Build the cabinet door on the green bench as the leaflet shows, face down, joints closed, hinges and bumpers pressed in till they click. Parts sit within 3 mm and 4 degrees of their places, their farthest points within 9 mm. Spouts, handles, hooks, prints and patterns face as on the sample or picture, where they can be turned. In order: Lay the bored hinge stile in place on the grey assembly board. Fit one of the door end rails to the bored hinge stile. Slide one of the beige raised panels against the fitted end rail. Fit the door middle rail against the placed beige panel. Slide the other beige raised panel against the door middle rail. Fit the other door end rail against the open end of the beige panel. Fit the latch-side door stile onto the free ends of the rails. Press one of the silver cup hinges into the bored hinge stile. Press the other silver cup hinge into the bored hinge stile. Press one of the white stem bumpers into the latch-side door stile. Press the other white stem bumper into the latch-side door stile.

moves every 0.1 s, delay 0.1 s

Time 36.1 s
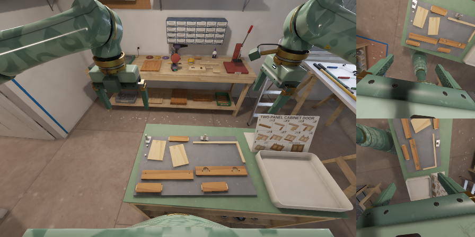C547 R576568339500600500499500600110e624531287 L464568330500600500600500500110e401527298 E500547

R500512500e500509499 L500512500e500503498
R500514500e500512499 L500514500e500507498
R500518499e500516499 L499518499e500512499
R500521499e501519500 L499520499e499514498
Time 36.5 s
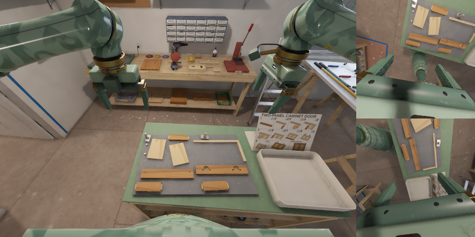C547 R576567339500600500500500600110e624530287 L464567330500600500600500500110e401524298 E500547

R500524499e501522500 L500524499e500516499
R500527499e501523500 L500527500e500517499
R500525500e501521500 L500525500e500517499
R500522500e500520500 L500522500e500518500
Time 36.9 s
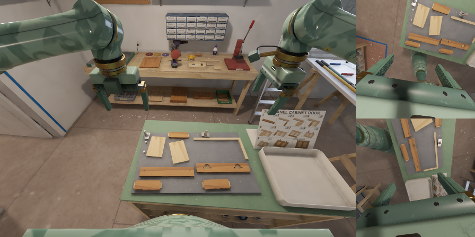C547 R576569339500600500500500600110e624531287 L464570330500600500600500500110e401522297 E500547

R499518500e500518500 L500518499e501516500
R499518499e500518500 L500518499e501516500
R500520499e500519500 L500520499e501517500
R500521499e500520500 L500522500e500518500
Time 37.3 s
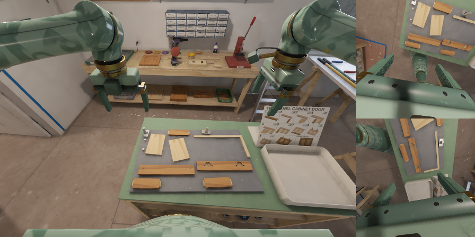C547 R576569339500600500500500600110e624530286 L464570330500600500600500500110e401521297 E500547

R500521500e500520500 L500521500e500518500
R500519500e500519500 L500519500e500517500
R500519499e500519500 L500518499e500517500
R500519499e500519500 L500519499e500517500
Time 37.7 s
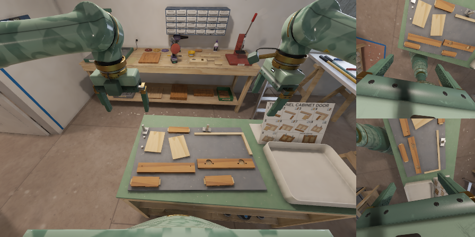C547 R576570338500600500500500600110e624530286 L464570330500600500600500500110e401520296 E500547

R500521499e500521501 L500521499e500519500
R500521500e500521501 L500521500e500520500
R500522500e500522501 L500522500e500520501
R500520500e500520501 L500520500e500518501
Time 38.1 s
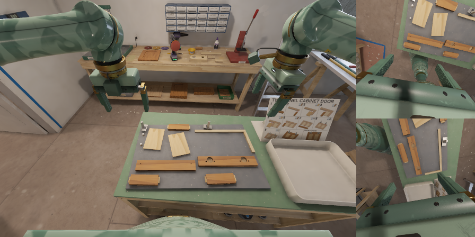C547 R576569338500600500500500600110e624529286 L464570329500600500600500500110e401519296 E500547

R500520499e500519501 L500520499e500517501
R500518499e500518501 L500518499e500516500
R500520500e500520501 L499520499e500518501
R500519500e500519501 L499519500e500518501
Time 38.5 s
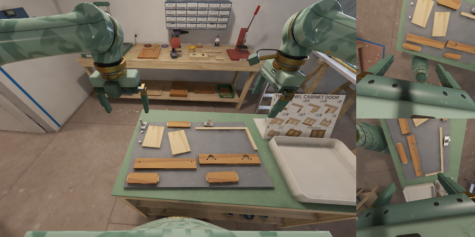C547 R576569337500600500500500600110e625529285 L464570329500600500600500500110e400518295 E500547

R500520500e501519501 L500519500e500518501
R500520499e501520501 L500520500e500518501
R500520499e501520501 L500520499e500519502
R500517499e501517501 L500518499e500517502
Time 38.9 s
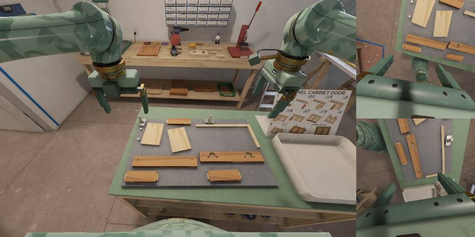C547 R576570336500600500500500600110e625529285 L464570328500600500600500500110e400517295 E500547

R500514500e500515501 L500515499e500514501
R500518500e501517502 L500518500e500516501
R500520500e501520502 L500520500e500518502
R500518500e501519502 L500518500e500516502
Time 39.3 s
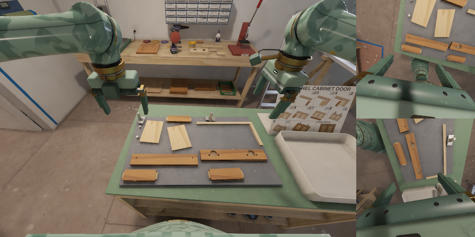C547 R576570335500600500500500600110e626529284 L464570326500600500600500500110e400517294 E500547

R500515499e501516501 L500515499e500514501
R500519499e501519501 L500519499e500518502
R500522499e501521502 L500521499e500520503
R499518500e501518502 L500518500e500517502
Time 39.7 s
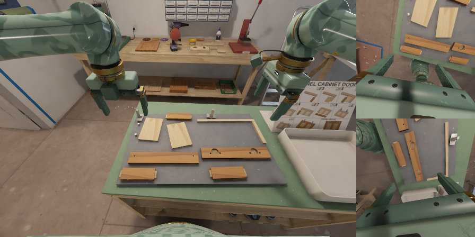C547 R576569333500600500500500600110e626529283 L464570325500600500600500500110e400516293 E500547

R500520500e501520502 L499520500e500518502
R500522499e502523502 L499523499e499520502
R500523499e502524503 L500523500e499521503
R500522500e502522503 L500522500e500520504
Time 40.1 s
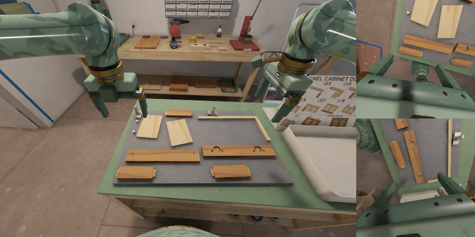C547 R576569331500600500500500600110e627529281 L464570323500600500600500500110e399514292 E500547

R500519500e501519502 L500519499e500517503
R500518499e501518502 L500517499e500516503
R500517499e502517502 L500517499e500516503
R500518499e502518503 L500518500e500516503
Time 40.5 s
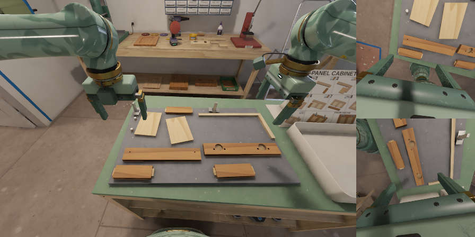C547 R576570329500600500500500600110e628529280 L464570320500600500600500500110e399514291 E500547

R500516500e501519503 L500517500e500516503
R500513500e501516503 L500513499e500513502
R500510499e501511502 L500509499e500509501
R500507498e501509501 L500507498
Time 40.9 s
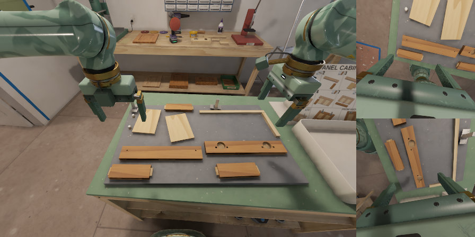C547 R576567326500600500500500600110e628527278 L464568317500600500600500500110e398511288 E500547

Re501504500 L500503499
hold
hold
hold
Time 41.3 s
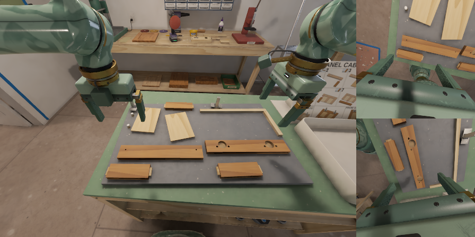C547 R576566325500600500500500600110e629526277 L464567317500600500600500500110e398509288 E500547

hold
R500503500 L500503500
R500510500e500508502 L500509500e501502500
R500518500e501516503 L500518500e501508501
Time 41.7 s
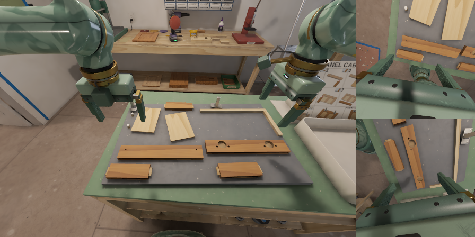C547 R576567325500600500500500600110e629526277 L464568317500600500600500500110e398509288 E500547

R500525501e502524504 L500525501499500500500e500516503
R500529501e503527504 L500529501e500520505
R499530500e503527504 L499530500e499522506
R500523499e502522504 L499523499e499519505
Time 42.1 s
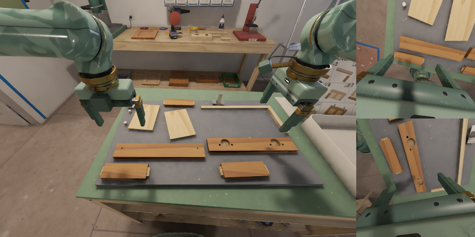C547 R576569321500600500500500600110e630527274 L464570313500600499600500500110e398507285 E500547

R500518499e502519504 L500518499e499515504
R500516499e502518504 L500516499e500514504
R500516499e502518504 L500516499e500514504
R500516499e502518503 L500516499e500514503
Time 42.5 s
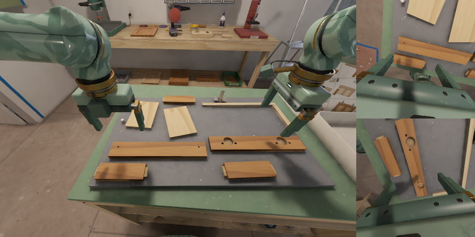C547 R576569318500600500500500600110e631527272 L464570309500600499600500500110e398506284 E500547

R500513499e502517503 L500513499e499513502
R500506498e501511502 L500506499501500500500e500506500
Le501500499
hold
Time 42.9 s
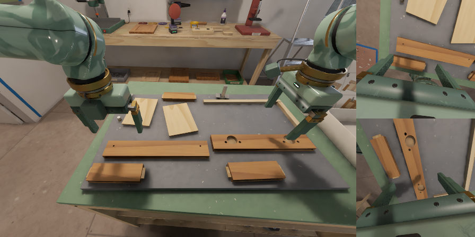C547 R576566315500600500500500600110e632526270 L464567306500600500600500500110e397502281 E500547

hold
hold
R500507500
R501515500500500500463
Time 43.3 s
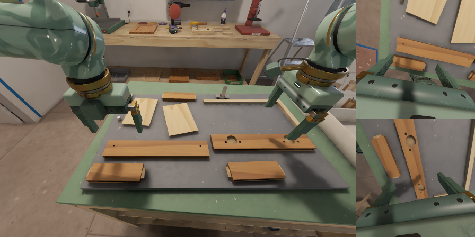C547 R576567315500600500500500600110e632526270 L464567306500600500600500500110e397502281 E500547

R501527500 L500500499
R501534500501499499500
R501530500
R501521500
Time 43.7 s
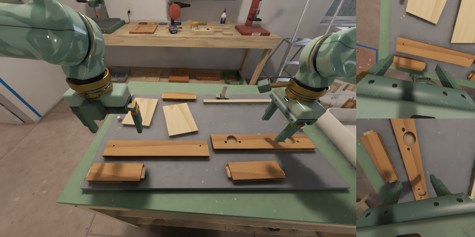C547 R576579315501600500499500600073e632532270 L464567306500600500600500500110e397502281 E500547

R500511500
R500505500
hold
R500500499
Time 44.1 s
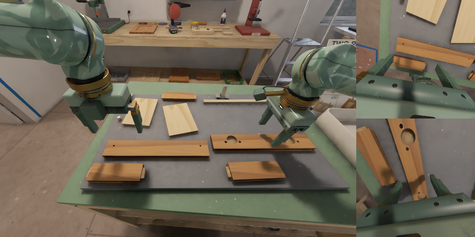C547 R576583315501600500499500600073e633534270 L464567306500600500600500500110e397502281 E500547

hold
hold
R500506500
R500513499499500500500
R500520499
